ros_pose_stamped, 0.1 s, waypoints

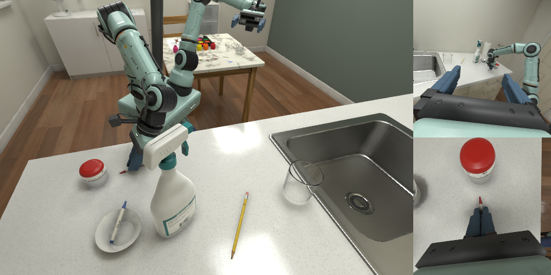R 194 -522 18, -27 -43 -86, -86 51 1, 7. L 279 92 282, 14 -99 -7, -99 -14 8, 94. Camera 579 -776 487, -36 66 -66, 87 48 1
right_pose: {position: {x: 0.1937, y: -0.5218, z: 0.0176}, orientation: {x: 0.476, y: -0.839, z: 0.127, w: 0.232}}
right_gripper: {position: 0.0068}
left_pose: {position: {x: 0.2789, y: 0.0916, z: 0.2820}, orientation: {x: 0.572, y: -0.456, z: 0.496, w: 0.468}}
left_gripper: {position: 0.0940}

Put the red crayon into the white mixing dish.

right_pose: {position: {x: 0.1937, y: -0.5216, z: 0.0173}, orientation: {x: 0.478, y: -0.838, z: 0.129, w: 0.229}}
right_gripper: {position: 0.0000}
left_pose: {position: {x: 0.2789, y: 0.0915, z: 0.2822}, orientation: {x: 0.571, y: -0.456, z: 0.496, w: 0.469}}
